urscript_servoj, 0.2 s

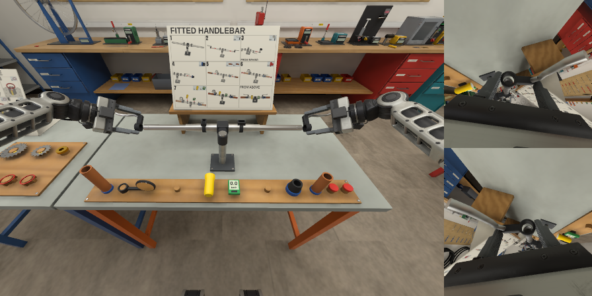R joints 56 54 -49 59 118 -69 64, 583 -334 1004, 39 71 -58, -83 1 -55, 67. L joints 74 57 -83 58 142 -60 55, 587 329 1004, 39 -72 -57, 83 0 56, 67. Torso joints 470. Base. Head 0 46. Camera 121 0 1344, 70 0 -72, 0 -100 0
servoj([0.9822, 0.9386, -0.8515, 1.0285, 2.0626, -1.2012, 1.1178]) # right
rq_move(99) # right
servoj([1.2914, 0.9983, -1.4525, 1.0135, 2.4705, -1.0516, 0.9672]) # left
rq_move(99) # left
set_torso([0.470])
set_base([0.000, 0.000, 0.0000])
set_head([-0.0007, 0.8017])

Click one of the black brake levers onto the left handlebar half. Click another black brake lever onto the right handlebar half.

servoj([0.9795, 0.9386, -0.8519, 1.0401, 2.0594, -1.1934, 1.1257]) # right
rq_move(122) # right
servoj([1.2914, 0.9922, -1.4512, 1.0113, 2.4690, -1.0563, 0.9649]) # left
rq_move(121) # left
set_base([0.000, 0.000, -0.0003])
